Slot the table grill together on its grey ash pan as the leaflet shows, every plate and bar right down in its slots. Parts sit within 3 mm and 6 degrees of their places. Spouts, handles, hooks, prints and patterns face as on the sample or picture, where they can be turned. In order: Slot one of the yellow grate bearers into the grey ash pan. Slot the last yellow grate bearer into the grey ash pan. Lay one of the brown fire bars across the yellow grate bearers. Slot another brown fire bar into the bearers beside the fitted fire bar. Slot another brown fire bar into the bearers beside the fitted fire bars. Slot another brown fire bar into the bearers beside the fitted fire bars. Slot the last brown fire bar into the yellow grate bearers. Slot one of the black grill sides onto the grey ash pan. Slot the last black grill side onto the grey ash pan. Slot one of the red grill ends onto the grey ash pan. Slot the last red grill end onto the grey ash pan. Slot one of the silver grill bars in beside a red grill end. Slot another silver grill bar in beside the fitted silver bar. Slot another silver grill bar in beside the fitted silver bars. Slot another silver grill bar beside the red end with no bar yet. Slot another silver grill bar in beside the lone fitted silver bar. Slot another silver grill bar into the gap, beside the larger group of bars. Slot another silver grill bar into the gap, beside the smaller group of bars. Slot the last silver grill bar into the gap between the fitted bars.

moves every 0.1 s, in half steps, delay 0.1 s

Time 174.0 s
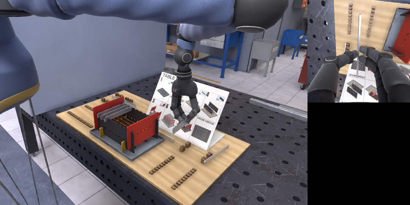C525 R533624471510599492423513562000t500488676i515509678m485510678e549504380

R393500533493504495500
R400500538493504495500
R408500541493504495500e504462645
R409500545495504495500
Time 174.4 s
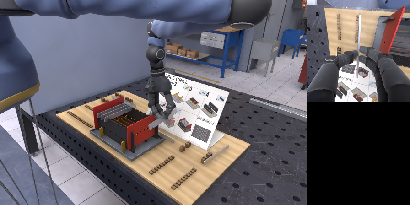C525 R510624478515598487426520564000t500488676i515509678m485510678e552505406

R407500549e488482630
R415516546500502502500
R434532542500504502500
R457540525
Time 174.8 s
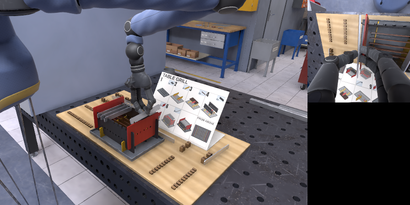C525 R491625489518597484427523565000t500488676i515509678m485510678e549501438

R475536514
R489526506
R494514501
hold
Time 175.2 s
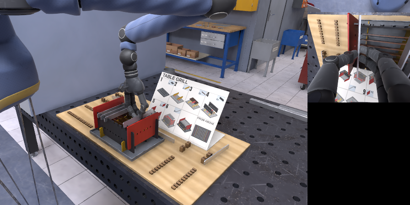C525 R485633493517597483428524566000t500488676i515509678m485510678e547506448

R496502499
R498502500
hold
hold
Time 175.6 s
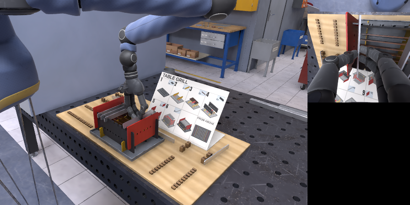C525 R485634493517597484428523566000t500488676i515509678m485510678e547507449

hold
hold
R496502499504502501500e505492485
R496508497506506503500e506486479
R496512497e504488487
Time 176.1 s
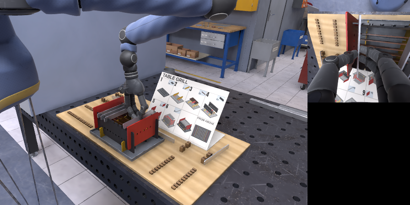C525 R485635493516597485429522566000t500488676i515509678m485510678e547506448

R498512500e501492496
R498514500e500496498
R496512499e500496498
R496510499e501500496
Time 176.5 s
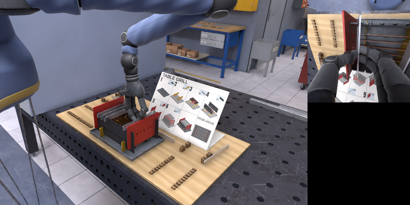C525 R485638493515598486430521568000t500488676i515509678m485510678e547505448

Re502504490
R498500498
R498502498
hold
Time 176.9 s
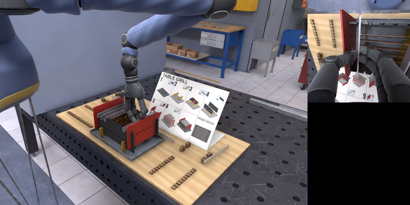C525 R485639493515598486430521568000t500488676i515509678m485510678e547506448

hold
Rt500508497i500494497m500494497
Rt500503499i500498499m500498499
R496498499t500499500i500501500m500501500
Rt500498500i500502500m500502500
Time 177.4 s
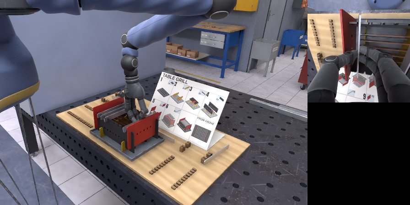C525 R485639493515598486430521568000t500487676i515509678m485510678e547506448

Rt500497500i500503500m500503500
Rt500496500i500504500m500504500
Ri500503500m500503500
hold
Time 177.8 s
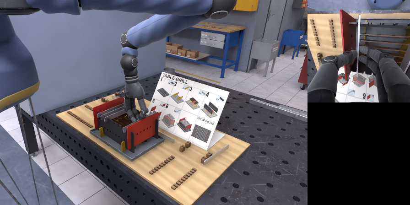C525 R485639493515598486430521568005t500485676i515512678m485513678e547506449

Rt500497500
R498498500
R496492499t500497500
R496476499
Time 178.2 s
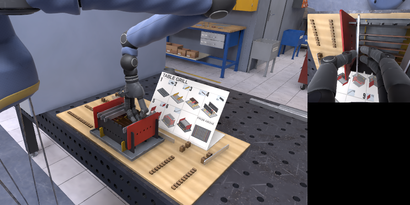C525 R485639494515598486430521568009t500483676i515514678m485515678e547506449

R498460500t500501500i500502500m500501500
R515450496m500502500
R538450492i500502500
R567466485500502502500t500500501
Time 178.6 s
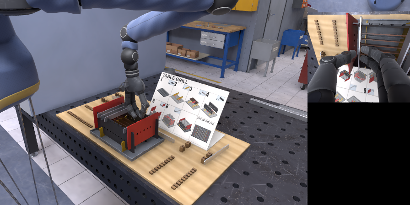C525 R486631493515598486430520568010t500482676i515515678m485515678e548502445

R590486483502502502500i500501500
R601502481507502507500e514466381
R599510480510502510500e510474372
R603514481512502512500e507506353
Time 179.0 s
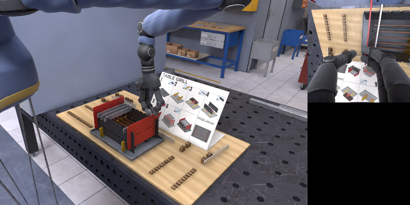C525 R504627490511599488430517569012t500482677i515516678m485516678e552497423

R601516479512502512500e500524358
R601516479514502511500e492518379
R599516480514502511500
R600514482512502510500
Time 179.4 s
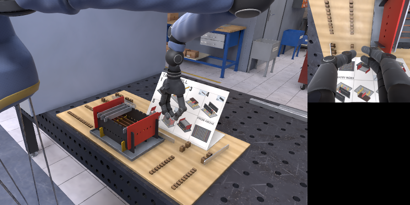C525 R527630486501600496430503571012t500482677i515516678m485516678e551499395

R601516481512502510500
R601516481514502511500
R599518478512502510500
R599516478513502508500
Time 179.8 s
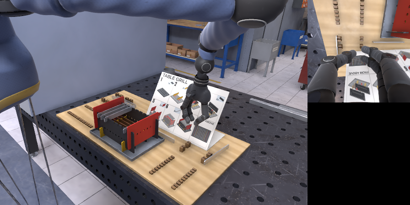C525 R550633482492599506431490572012t500482677i515516678m485516678e549502378

R596516482511502506500
R586524482506502503500
R575534486502502500500
R552554491e510500538
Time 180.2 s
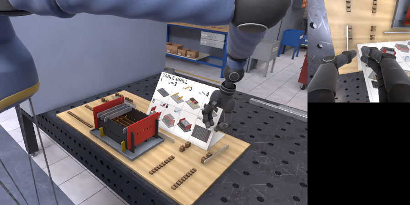C525 R572638477486598513433480572012t500482677i515516678m485516678e548503376

R530570493
R512574498
R501576496
R494558497
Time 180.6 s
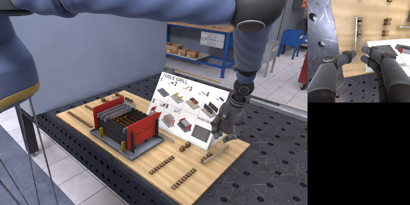C525 R581652476486598514434480572012t500482677i515516678m485516678e550505384

R494538499
R496522497e500516510
R496512499e499516504
Re498510500
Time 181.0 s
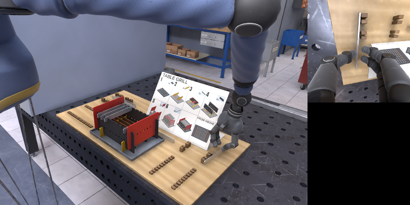C525 R581662476486598514433481572012t500482677i515516678m485516678e550508389

R498502500
hold
hold
hold
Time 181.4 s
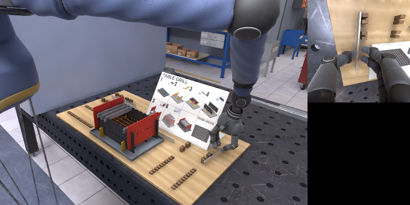C525 R580663475486598514433481572012t500482677i515516678m485516678e550509388

R496510499
R498522500500502498500
R498524500
R496522499
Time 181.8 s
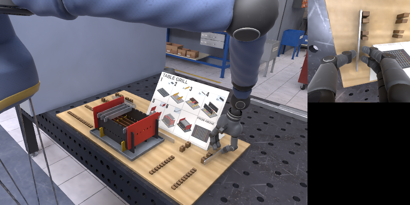C525 R581666476487598514434481573012t500482677i515516678m485516678e550510389

R496514499
R498506500
hold
hold
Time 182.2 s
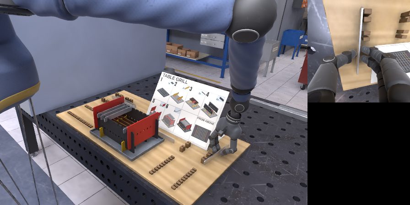C525 R580669476487598514434481573012t500482677i515516678m485516678e550512391

R496502497t500505500i500496500m500497500
Ri500495500m500496500
R498502498t500505500i500495500
R498502500t500505500i500495500m500496500
R498502500t500505500i500495500m500496500
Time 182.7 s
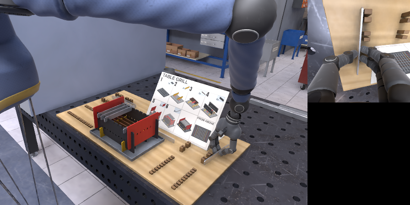C525 R580669476487598514434481573004t500487677i515513678m485513678e550512391

Rt500500499i500499500m500496501
Rt500503498i500497498m500499499
Rt500507497i500494497m500496498
R498498500t500513495i500491496m500493496
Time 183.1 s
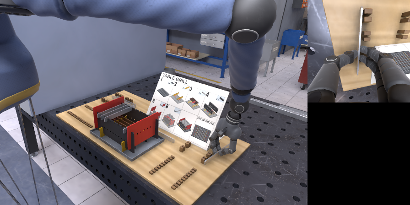C525 R580669476487598514434481573001t500487677i515511679m485511679e550512391

R498492500
R496476499i500490496m500492496
R494458497
R490436496
